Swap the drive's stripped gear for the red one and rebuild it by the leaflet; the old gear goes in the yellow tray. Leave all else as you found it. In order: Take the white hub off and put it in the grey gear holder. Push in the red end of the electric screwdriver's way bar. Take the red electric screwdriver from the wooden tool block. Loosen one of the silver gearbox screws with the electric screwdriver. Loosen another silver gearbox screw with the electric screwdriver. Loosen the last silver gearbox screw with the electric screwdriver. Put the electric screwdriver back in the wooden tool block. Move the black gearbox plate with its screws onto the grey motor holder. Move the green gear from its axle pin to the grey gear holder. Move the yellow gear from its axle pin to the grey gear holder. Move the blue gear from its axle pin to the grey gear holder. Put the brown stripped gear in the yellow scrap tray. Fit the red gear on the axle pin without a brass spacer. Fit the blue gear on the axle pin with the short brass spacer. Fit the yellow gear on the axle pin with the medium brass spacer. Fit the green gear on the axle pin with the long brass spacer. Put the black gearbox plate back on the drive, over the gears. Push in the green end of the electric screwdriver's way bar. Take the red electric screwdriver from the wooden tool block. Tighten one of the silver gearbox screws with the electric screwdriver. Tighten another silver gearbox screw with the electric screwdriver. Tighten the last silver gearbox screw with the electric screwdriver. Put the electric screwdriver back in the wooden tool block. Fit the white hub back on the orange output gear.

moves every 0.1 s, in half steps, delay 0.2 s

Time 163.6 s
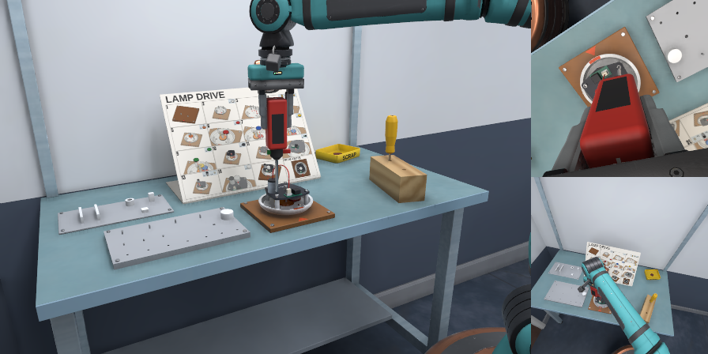C518 R504547477499600502401500483042

hold
R502514500
hold
hold
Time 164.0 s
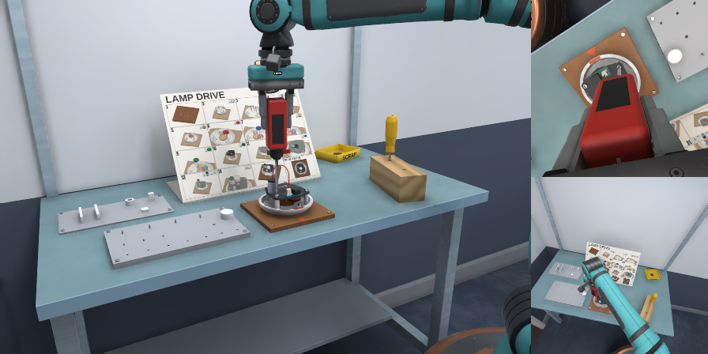C518 R504547477499600502401500483042

hold
R502514500
hold
hold
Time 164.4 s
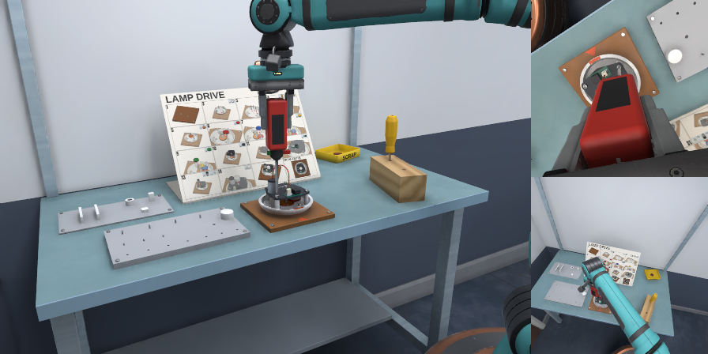C518 R504547477499600502401500483042

hold
hold
hold
R502514498
